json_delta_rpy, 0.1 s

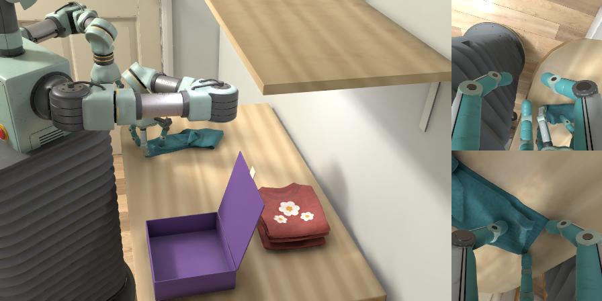R 325 -157 16, 8 -3 -100, -93 36 -9, 64, tips 0 -40 147, 35 20 146, -34 20 146. L 319 23 95, 0 0 -100, 99 15 0, 50, tips 0 33 147, 28 -17 146, -29 -17 147. Base. Camera -532 -1182 890, 64 53 -56, 66 -75 4

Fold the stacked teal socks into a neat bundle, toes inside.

{}
